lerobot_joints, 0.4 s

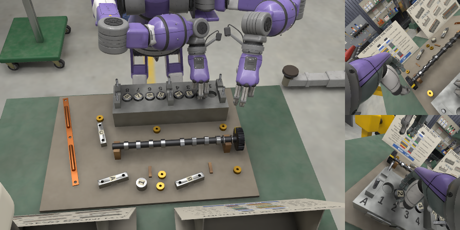R joints 127 -3 -97 112 65 -95 116, 385 139 105, 0 0 -100, 100 0 0, 38, tips 15 21 124, 24 74 125, 6 74 125, -10 42 59. L joints 132 65 -87 111 82 -72 34, 522 234 216, 0 0 -100, -97 25 0, 46, tips 15 -16 124, 24 -77 125, 6 -77 125, -10 -40 66. Torso joints 429. Base. Camera 1260 -48 1001, -65 6 -76, 8 100 1
{"right_j1.pos": 127.5, "right_j2.pos": -3.0, "right_j3.pos": -96.6, "right_j4.pos": 112.4, "right_j5.pos": 64.5, "right_j6.pos": -95.1, "right_j7.pos": 115.7, "right_grip.pos": 39, "right_thumb_x.pos": 14.8, "right_thumb_y.pos": 20.9, "right_thumb_z.pos": 123.9, "right_index_x.pos": 23.7, "right_index_y.pos": 74.0, "right_index_z.pos": 125.4, "right_middle_x.pos": 5.8, "right_middle_y.pos": 73.6, "right_middle_z.pos": 124.8, "right_ring_x.pos": -9.8, "right_ring_y.pos": 41.9, "right_ring_z.pos": 58.8, "left_j1.pos": 131.9, "left_j2.pos": 64.9, "left_j3.pos": -86.9, "left_j4.pos": 111.2, "left_j5.pos": 82.4, "left_j6.pos": -72.5, "left_j7.pos": 34.1, "left_grip.pos": 48, "left_thumb_x.pos": 15.0, "left_thumb_y.pos": -16.1, "left_thumb_z.pos": 124.1, "left_index_x.pos": 23.9, "left_index_y.pos": -77.0, "left_index_z.pos": 125.3, "left_middle_x.pos": 5.9, "left_middle_y.pos": -77.2, "left_middle_z.pos": 125.2, "left_ring_x.pos": -9.9, "left_ring_y.pos": -40.4, "left_ring_z.pos": 66.2, "t1.pos": 429.1, "forward.pos": 0.0, "left.pos": 0.0, "turn_left.pos": 0.0}

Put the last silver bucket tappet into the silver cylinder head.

{"right_j1.pos": 127.5, "right_j2.pos": 4.6, "right_j3.pos": -94.0, "right_j4.pos": 111.5, "right_j5.pos": 64.2, "right_j6.pos": -93.8, "right_j7.pos": 106.8, "right_grip.pos": 44, "right_thumb_x.pos": 14.9, "right_thumb_y.pos": 18.7, "right_thumb_z.pos": 123.9, "right_index_x.pos": 23.7, "right_index_y.pos": 76.2, "right_index_z.pos": 125.4, "right_middle_x.pos": 5.8, "right_middle_y.pos": 75.9, "right_middle_z.pos": 124.8, "right_ring_x.pos": -9.8, "right_ring_y.pos": 40.6, "right_ring_z.pos": 65.4, "left_j1.pos": 131.8, "left_j2.pos": 64.9, "left_j3.pos": -87.0, "left_j4.pos": 111.2, "left_j5.pos": 82.3, "left_j6.pos": -72.3, "left_j7.pos": 34.1, "left_grip.pos": 48, "left_thumb_x.pos": 15.2, "left_thumb_y.pos": -15.9, "left_thumb_z.pos": 124.2, "left_index_x.pos": 23.9, "left_index_y.pos": -76.9, "left_index_z.pos": 125.2, "left_middle_x.pos": 5.9, "left_middle_y.pos": -77.2, "left_middle_z.pos": 125.2, "left_ring_x.pos": -9.9, "left_ring_y.pos": -40.1, "left_ring_z.pos": 65.7, "t1.pos": 429.8, "forward.pos": 0.0, "left.pos": -0.2, "turn_left.pos": 0.0}
